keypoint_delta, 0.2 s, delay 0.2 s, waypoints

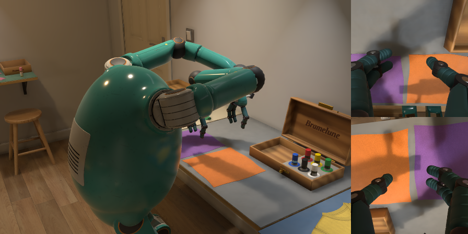R 78 675 1495, 0 100 0, -47 0 88, 55, tips 0 -37 145, 12 36 147, -12 36 147. L 267 677 1592, 0 100 1, 46 1 -89, 56, tips 0 37 145, 12 -36 146, -12 -36 146. Base. Camera 796, -1 37 93, 100 2 0

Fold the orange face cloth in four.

R500500500502500496498500504t500500500i500501500m500501500 L500500500497500504501500496t500499500i500500500m500500500 B452422500
